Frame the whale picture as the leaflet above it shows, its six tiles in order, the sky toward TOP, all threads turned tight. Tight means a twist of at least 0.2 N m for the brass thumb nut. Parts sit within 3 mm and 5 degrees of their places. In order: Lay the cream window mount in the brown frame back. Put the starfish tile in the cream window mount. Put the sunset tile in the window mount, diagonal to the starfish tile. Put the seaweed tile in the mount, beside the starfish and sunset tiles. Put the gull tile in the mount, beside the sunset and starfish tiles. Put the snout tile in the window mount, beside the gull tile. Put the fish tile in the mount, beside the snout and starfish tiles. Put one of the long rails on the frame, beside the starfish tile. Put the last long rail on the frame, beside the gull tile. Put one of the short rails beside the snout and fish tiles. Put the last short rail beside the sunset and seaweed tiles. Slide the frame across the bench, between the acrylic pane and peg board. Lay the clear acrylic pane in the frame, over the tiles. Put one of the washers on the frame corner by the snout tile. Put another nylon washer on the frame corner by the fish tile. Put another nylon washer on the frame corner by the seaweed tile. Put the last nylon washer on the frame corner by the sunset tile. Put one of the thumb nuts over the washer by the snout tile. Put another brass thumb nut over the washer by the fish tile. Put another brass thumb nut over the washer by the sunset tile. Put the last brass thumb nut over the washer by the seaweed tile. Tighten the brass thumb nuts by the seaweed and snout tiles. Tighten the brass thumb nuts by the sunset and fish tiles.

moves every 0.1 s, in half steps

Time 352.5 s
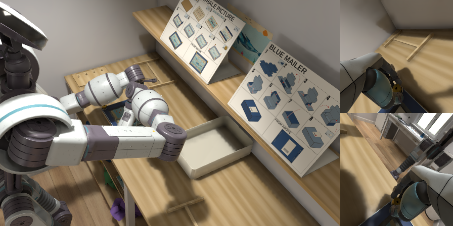C543 R466824541500600500452500412018t522538654i534575655m509577655e512742466 L473824627499600500511500401019t522462653i534423655m509423654e372800560

Rt502520493i498490496m500492496 Lt501484496i499507498m500505498
Rt503527490i498487495m499489495 Lt503472491i498514495m499510495
Rt503524492 Lt503468488i497516494m499513494
R500498500500516500500t503527490i498487495m499488495e506498491 L500500502500516500500t503471489e475494514
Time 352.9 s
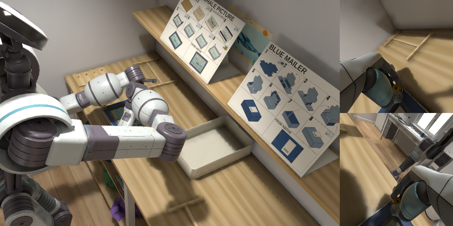C543 R466824541501600500452500412014t522541652i534573654m508576653e512742467 L473825627499600499511500401015t521460653i534424654m508425653e372800560

R500498498500560500500t503529489i498487495m500488495 L500500502500556500500t503477492i498513495m500510496
R500500498500596500500i497486495m500487494e523530417 L497500504500592498500t503476492
R501500496500612500500t503527490 L496500501500606498500t503474491i498515495
R500500498502616500500t503526491i497488496m499488495e523532382 L498498502498608498500t503472490m499510496e386436586
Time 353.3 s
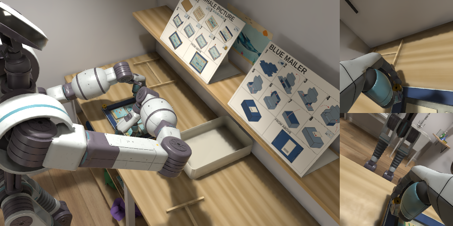C543 R466824540502600499407501464013t522541653i533573654m509576653e516747453 L472825627498600500448499414014t522459653i534423654m509426653e354794571

R502500498502616500500t503524491 L498498500498610498500t502474490m499509496
R502500498504612503500t502523492i498489496m500490496 L498498500499606496500t502475491m500508497
R502500498504604503500t502520493m500490496e508518386 L498498502497596495500t502477492
R502500498504596501500t501519494i498489497 L500498502496590497500t501479493
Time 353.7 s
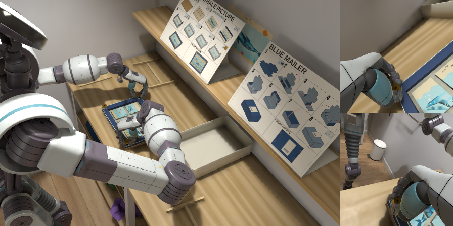C543 R466824540501600499405501532013t522541653i533573654m509576654e518752429 L472825628499600501407499464013t523458652i534423655m508426653e338777590

R502500498502588500500i498490497m500491497 L502498502496584499500t500480493i497514495
R500500498504582501500t501518494 L502498500496578499500t500481494i497513496m500507497e516436560
R500500498504580499500t501517495i499491497 L502498500496576497500t500482494e527436557
R500500498502580498500t501516495m500492497 L500498500498574498500i498512496m500506497e540448548
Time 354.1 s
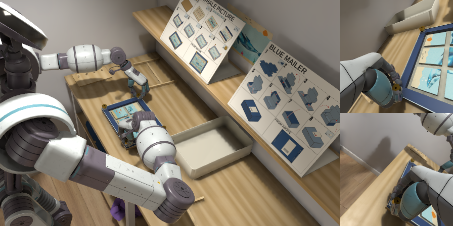C543 R466824540500600499448501585014t522541653i534573655m509577654e517756413 L472825628500600500404500528013t523459653i534424655m509426653e341763603

R500500498502578498500t501515495i499492497 L500498500498574500500t500482494
R500500500502580498500t501514496 L502498500500576502500t500483495m500505498
R500502500502588498500t501513496i498493498m499493497 L502498500500582502500t500484495i498511497
R500500500500596498500t501514496m499492497 L502498500500588500500
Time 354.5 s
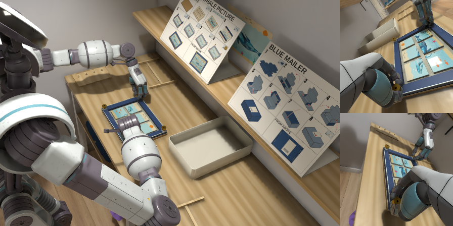C543 R465824540499600499506501600014t522541653i534573655m509577654e506770405 L472825628500600500435500576014t522459653i534424655m509425653e355760607

R500500500501604496500 L502500500500596502500
R500502500501610496500 L502500500502604502500t500485495m500505498
R500500500501614496500e382598561 L502498498502608502500i498510496
R500500500499614496500 L502498498502606502500t499486496m500504499
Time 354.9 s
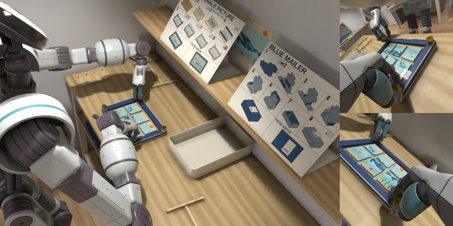C543 R465824540498600501576501565014t522541653i534573655m508576654e483791411 L472825628501600499505501600014t522459653i534425655m509426653e378756608

R498500500499584496500 L504498501501576504500i498509497
R498500498497538495500e461520536 L502498500501534504500t500485495m500504498
Rt500513496m500494497 L500498500t500485495i497510497m500505498
R500500498498502498500t500512497i498494498m500494498
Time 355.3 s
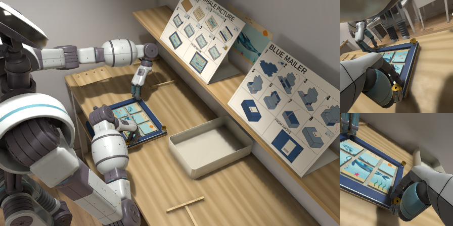C543 R465824540500600500591500542014t522541653i534573655m508576654e472798420 L472825628500600499530501596014t522458653i534424655m509425654e387754608

Rt500512496 L500498500502500502500t500490497i498509497m500504498
Rt500511497m500495498 Lt500492498i499508498m500503499
Rt500505499i500497499m500497499 Lt500496499i499504499m500501499
Rt501500500i501500500m500500499 Lt500499500i499500500m500500501
Rt500499500 Lt500501500i500499500m500499500
Ri500501500m500501500
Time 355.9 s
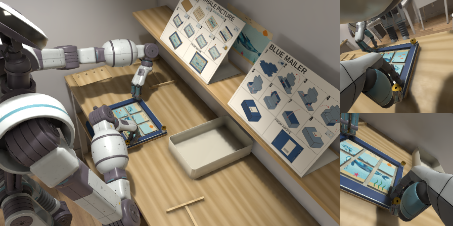C543 R465824540500600500591500542017t522539653i535574655m509578654e472798420 L472825628499600499530501596017t522460653i534422655m508423655e388754608

Rt500499500i499501500m500501500 Li500499499m500499499
Rt500498500i499502500m500502500 Lt500502500i499499500m500498500
Rt500494500i499507500m500506500 Lt500506500i499494500m500494500
Rt499494500i499510499m500507500 Lt500507500i499494500m500492500
Ri499510499m500505500 Lm501495500
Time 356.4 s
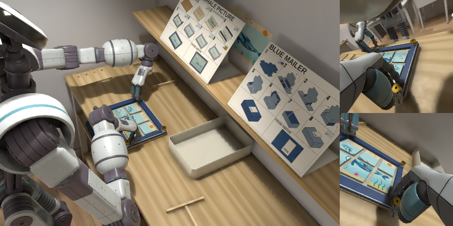C543 R465824540500600500591500542028t522534653i534581655m509583654e472798420 L472825628499600499530501596027t522465653i533417655m508418654e388753608

Ri500504500m500501501 Li500499499
Ri501500500m500499500 Li500501500m500501500
R500500500500498500500 Lm500501500
R500500500500466500500i500498500 L498500498500470500500
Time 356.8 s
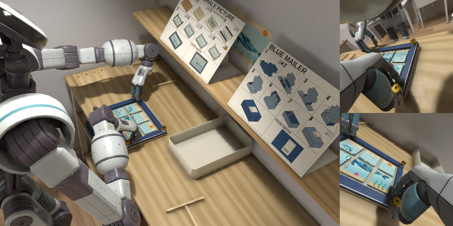C543 R465824540500600500589500545032t521532653i534585654m509584654e472798420 L473825628499600499528501596031t522467653i533416655m509416654e388754608

R502498498500422500500e586448438 L498500498500426500500e428516506
R503498494500394502500 L494498499500398500500
R503498494500386502500e619404431 L496496501500392498500
R500498498501388504500 L496498499498396498500
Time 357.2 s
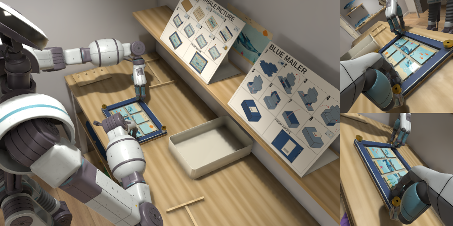C543 R466824539503600499535500594031t521532653i534584655m509584654e492784408 L472825628498600501458499591031t522467653i533416655m509416654e370758608

R504498499501394504500 L498498502498400498500
R504498499501404506500 L498500502498408498500
R504498501501414506500 L498500500499416496500
R504498503501418504500 L498500498501422496500
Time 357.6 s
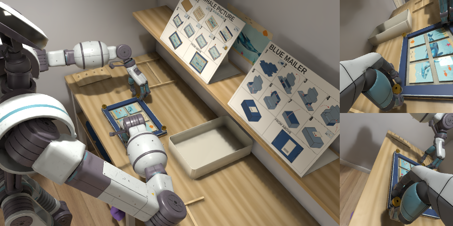C543 R466824539502600499474501597031t521532653i534584655m509584654e511764407 L472825628498600500415499553031t522467653i533416655m509416654e349760607

R504498501499420504500 L498498498501426496500e436524473
R504498503499422504500 L500496498501426496500e455560445
R504500503499422504500 L498502498500426498500e471586424
R502498502499418504500 L498500500500422500500e482578428
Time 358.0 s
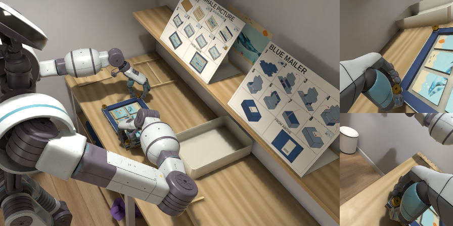C543 R467824539501600501421501561031t521532653i534584655m509584654e520751417 L472825627499600499400499495031t522467653i533416655m509416654e340770597

R502498502498412502500 L498500500502416500500
R501498504498408502500 L502498500502412500500
R499500504498398502500 L502500498502404500500e537580415
R499500504498390500500 L502500498502396500500
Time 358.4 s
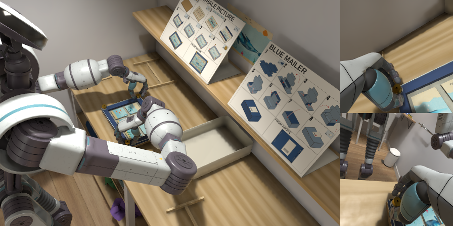C543 R467824540500600501400500505031t521532653i534584655m509584654e520748436 L472825627499600498419498442031t522467653i533416655m509416654e342785582

R499500504498386500500 L502500498504390501500
R497500504496384499500e476468626 L502500498504390503500
R497502504496384497500 L503500496503390505500
R499500504496396497500t500502500i500498500m500499500e474462601 L502500498503402505500t500499500i500503500m500502500
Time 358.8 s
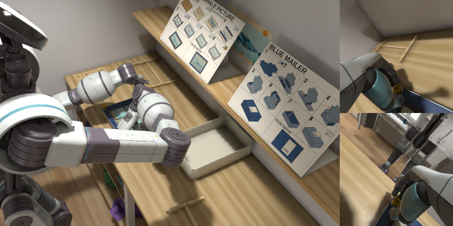C543 R466824540500600501436501423031t521532653i534583655m509584654e515742460 L472825627501600498494498400031t522467653i533416655m509416654e363799563

R498500502496436497500t500505500i500495500m500495500 L503500496504440503500t500496500i500506500m500504500
R500498500498476498500m500492500 L502498498504478503500m500504500
Rt500504500i500495500m501496500 Lt500496500i500506499m500504500
Rt500504500i500495500m500496500 L500498500t500497500i500505499m500504500
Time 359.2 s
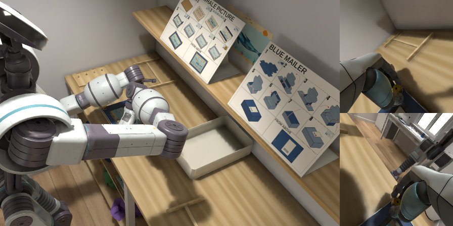C543 R466824540500600500452500412021t521537653i534578655m509578654e513739467 L472825627500600500511500401021t522463653i533423655m509421654e372801558

Rt500504500m500501500 Lt500497500i500504500m500504500
Rt500506498i500498499m500497499 Lt499496500i500499500m500504500
Rt501516495i499494498m500492497 Lt500494498i500503499m500502499
Rt502521492i498491496m499489495 Lt502481494i499509497m499507497
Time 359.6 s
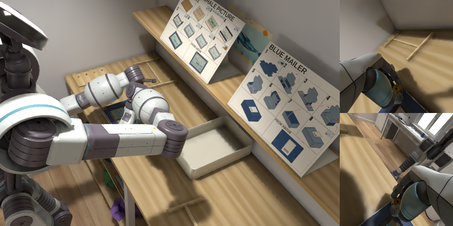C543 R466824540500600500452500412016t522540653i534575654m509577654e513739467 L472825627499600500511500401018t522462653i534424654m509424654e372801558

R498500500 Lt502478492i498511496m499509495
R498500500500510500500t502523492i498491497m499488495 L500500500500510500500
R498500500500550500500t503526491i498490497m500487495 L498500502500548500500t502479493i498511496m500509496e440488532
R498500498500592500500t503529489i498488496m500486494 L498500502500586500500m500509497
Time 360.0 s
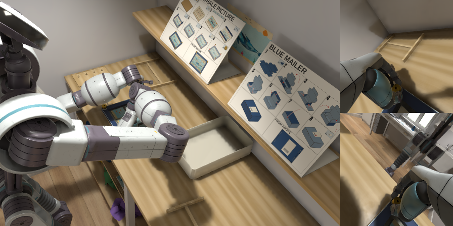C543 R466824540501600500432500426014t522541652i533574654m508576654e514741464 L473825627499600500488500401014t521460652i534425654m509425653e367800561

R501500496500612500500t502528489i498487495e526532397 L496500501498604500500t503476492i498513496m500510496
R503500496502614500500 L496498501498608498500t504473490i497514495m499511495
R502500498502614500500 L497498504498608498500t504470488i497516494m499513494
R502500498502614500500e518522375 L497500504498606498500
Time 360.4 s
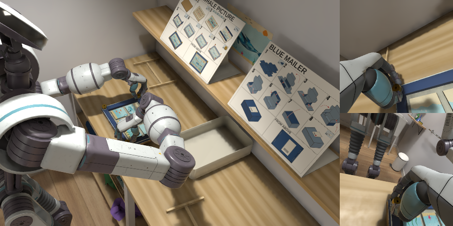C543 R466824540501600499400501500014t523541652i533574654m509576653e518748442 L472825627498600501422499438013t521459652i534425654m508426653e345789578

R502500498504606501500 L497498504496600497500t504471489m500512495
R502500498504596501500t501526490i498488496 L497498504496592497500t504472489
R500500498504588501500 L499500504496584497500t504473490
R500500498504582501500 L500498502496576497500t504475491i497515495m500511496e510440559
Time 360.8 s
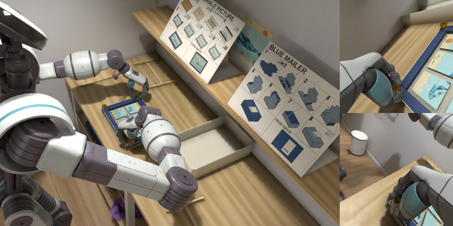C543 R466824540501600499423502564014t523541652i533575654m509576653e520750421 L472825628499600501400499498013t521458652i534425654m508426653e339772595

R502500498502578500500 L500498502498572498500t504476491i497514495m500510496e524448551
R500500498502576500500t500525491m499487495 L502500500498572500500t503478492m500510496e535444553
R500500498502576498500 L502500500498574500500t503479493i497513496m500509496e549452545
R500500498502576498500 L500500500498572500500t503480493
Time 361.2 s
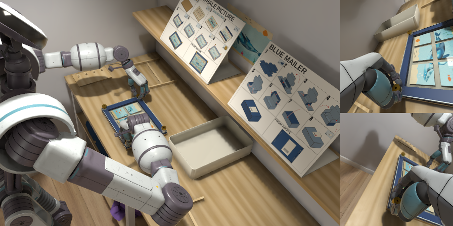C543 R466824540500600499469501595013t523542652i533575654m508576654e516757410 L472825628500600501413500549013t521459652i534425654m509425654e345761605

R500500500502582498500t499524491i498489496 L500500500498578502500
R500500500500592498500t499523491m500488494 L502500500500586502500t503481494m500508497
R500500500501600496500t499522492m500488495 L502500500500594502500t503482494i498512496
R500500502501608496500 L502500500500600502500
